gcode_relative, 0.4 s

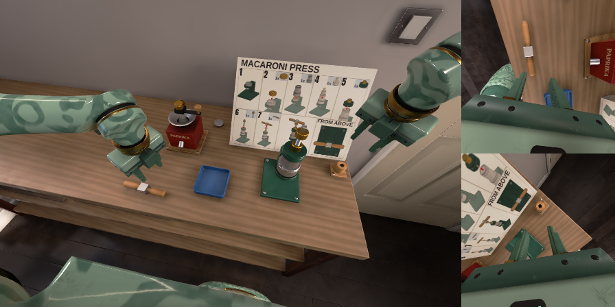R 496 -247 1049, 25 -5 -97, -59 -80 -11, 38. L 367 282 959, 8 11 -99, 91 -41 3, 46. Base. Camera 135 15 1381, 61 12 -78, 19 -98 0

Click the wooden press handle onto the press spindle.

T1 G91 G1 X7.5 Y-54.0 Z-32.7 A-7.8 B-1.8 C22.1 S37.7
T2 G91 G1 X-9.1 Y44.2 Z-45.7 A1.9 B-0.1 C16.7 S45.5
